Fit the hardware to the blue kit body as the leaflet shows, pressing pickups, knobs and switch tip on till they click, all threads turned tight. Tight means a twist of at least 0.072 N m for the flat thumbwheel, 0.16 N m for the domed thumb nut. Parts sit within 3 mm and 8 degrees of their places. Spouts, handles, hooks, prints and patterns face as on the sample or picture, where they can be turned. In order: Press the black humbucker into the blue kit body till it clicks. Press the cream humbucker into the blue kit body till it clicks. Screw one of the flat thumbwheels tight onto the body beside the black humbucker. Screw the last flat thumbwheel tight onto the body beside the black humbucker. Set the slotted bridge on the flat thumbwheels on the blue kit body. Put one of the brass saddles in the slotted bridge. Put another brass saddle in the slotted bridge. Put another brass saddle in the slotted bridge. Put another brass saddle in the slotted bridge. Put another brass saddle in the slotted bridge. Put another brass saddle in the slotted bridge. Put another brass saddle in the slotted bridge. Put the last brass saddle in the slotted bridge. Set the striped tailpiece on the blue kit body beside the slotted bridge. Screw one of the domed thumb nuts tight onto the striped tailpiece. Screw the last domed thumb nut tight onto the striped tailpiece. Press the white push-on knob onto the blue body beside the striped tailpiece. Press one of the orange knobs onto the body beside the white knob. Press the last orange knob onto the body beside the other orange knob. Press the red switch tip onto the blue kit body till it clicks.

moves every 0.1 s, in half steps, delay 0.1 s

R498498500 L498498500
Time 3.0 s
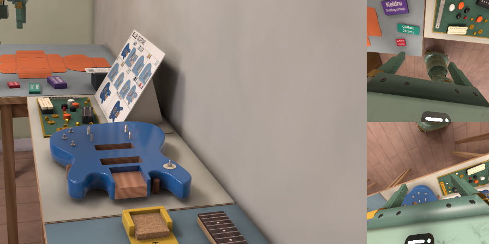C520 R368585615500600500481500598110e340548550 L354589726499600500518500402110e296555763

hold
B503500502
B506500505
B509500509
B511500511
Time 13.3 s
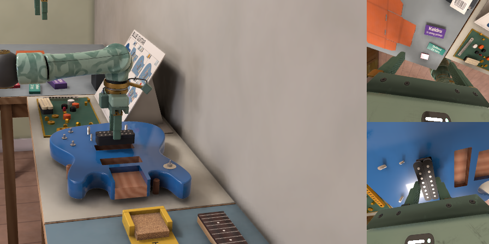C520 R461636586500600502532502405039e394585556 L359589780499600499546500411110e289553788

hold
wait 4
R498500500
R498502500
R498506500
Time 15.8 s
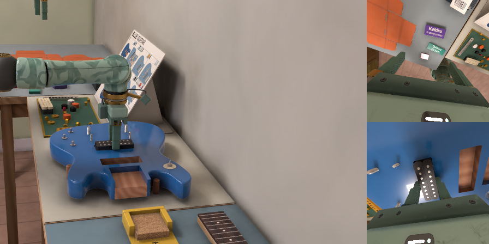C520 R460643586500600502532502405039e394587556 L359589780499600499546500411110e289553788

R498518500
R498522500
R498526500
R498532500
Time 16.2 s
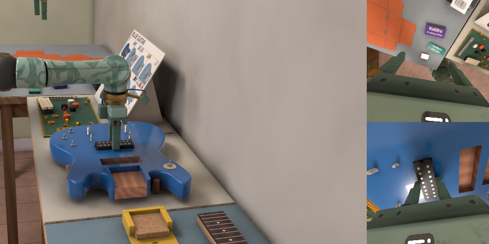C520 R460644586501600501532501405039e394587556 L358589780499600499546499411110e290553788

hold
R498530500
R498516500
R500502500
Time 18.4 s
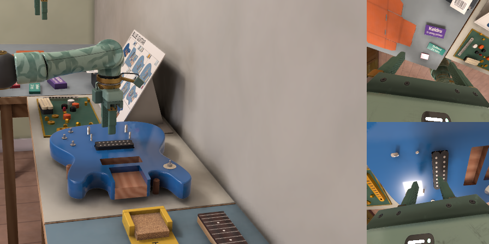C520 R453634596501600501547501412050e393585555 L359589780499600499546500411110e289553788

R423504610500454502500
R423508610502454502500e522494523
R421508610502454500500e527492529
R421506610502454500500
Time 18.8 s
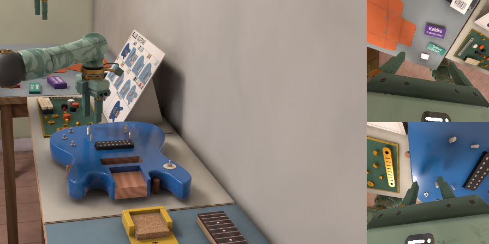C520 R436635621501600501575500434050e397584559 L359589780499600499546500411110e289553788

R421508612500454502500
R423508612500454502500 L500498500
R423508612502454500500
R423508610502454500500
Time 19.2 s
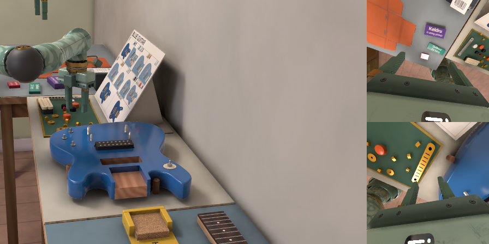C520 R422637641501600500591499459050e404584568 L359589780499600499546500411110e290553788

R423508610500454502500
R423508612500454502500
R423508612502454500500
R423508612502454500500
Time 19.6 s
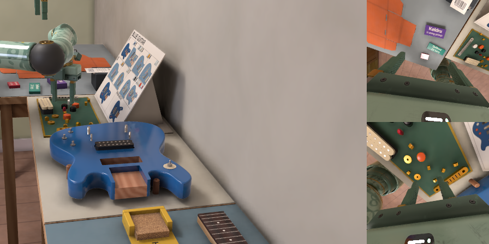C520 R406639664500600499600499490050e413584588 L359589780499600499546500411110e290553788

R423508610502454502500
R426512606502456502500
R431518597502458500500
R447530577502464500500
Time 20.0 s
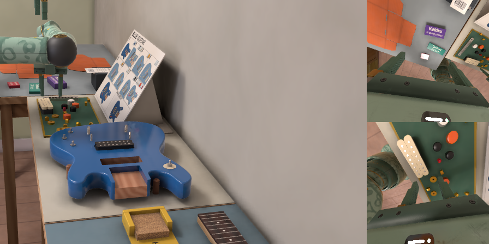C520 R389641688501600500597500526050e416585620 L359589780499600499546500411110e290553788

R464538552500474500500
R481534526502484502500
R493522509502492500500
R498510502
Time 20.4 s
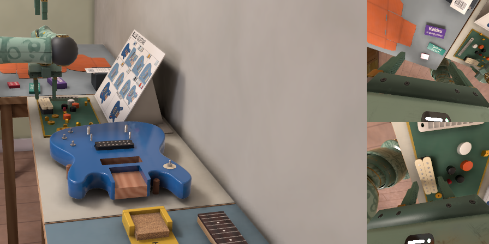C520 R384647694500600500592500538050e414587628 L359589780499600499546500411110e290553788

R498504500
hold
hold
hold
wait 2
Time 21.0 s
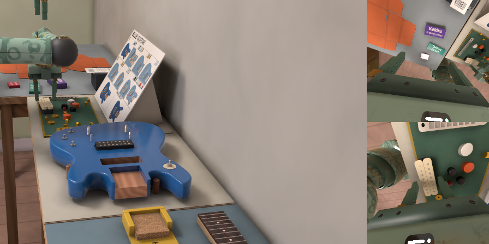C520 R384648695500600500592499538050e414588629 L359589780499600499546500411110e290553788

R498506500500500502500
R498512500
R500518500
R500518500
R500514500
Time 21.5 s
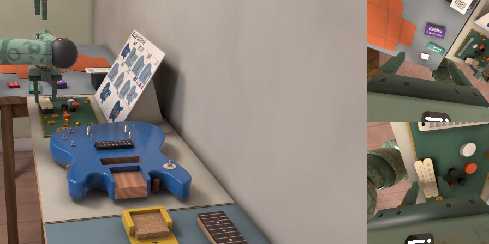C520 R383651695499600500592500538050e414590629 L359589780499600499546500411110e290553788

R498510500
hold
hold
hold
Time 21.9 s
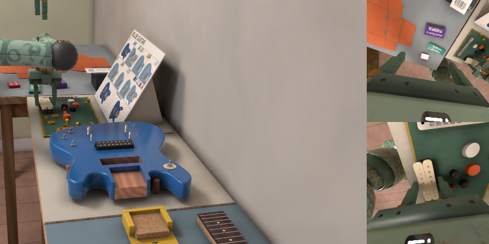C520 R383653695500600500592500538050e414591629 L359589780499600499546500411110e290553788

R500498498500498500481
hold
R500500500500500500500
hold
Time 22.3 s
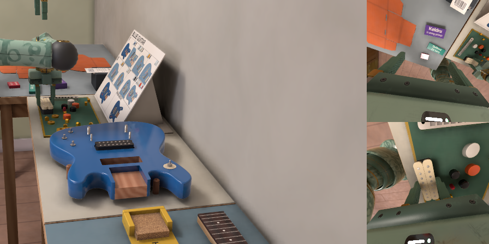C520 R384653695500600500592500539039e414591629 L359589780499600499546500411110e290553788

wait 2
R498486500
R500470498500502500500
R508448487500508500500
R518434470500518500500
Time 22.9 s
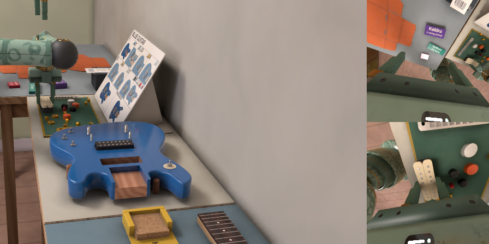C520 R384650695499600500592501538039e414590629 L359589780499600499546500411110e290553788

R537436440500528500500
R557450410500534500500
R567468391500536500500
R569478385500538500500
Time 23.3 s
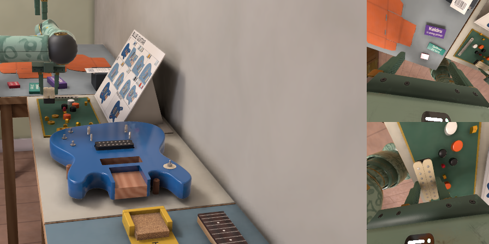C520 R391639683500600501598500522039e416583614 L359589780499600499546499411110e290553788

R569484385498538500500
R569484385498538500500
R569484385498538500500
R571484385498540500500
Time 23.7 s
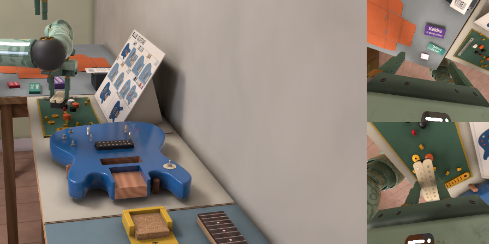C520 R406635660499600501600501495039e412582587 L359589780499600499546499411110e290553788

R571486385500540500500
R572486383500538500500
R572484383498538498500
R573484386498538500500
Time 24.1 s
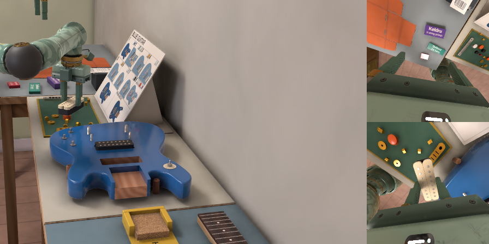C520 R421632637499600502595501468039e402582565 L359589780499600499546499411110e290553788

R573486386498538500500
R574486384498538500500
R572486383498538498500
R572484383498538498500
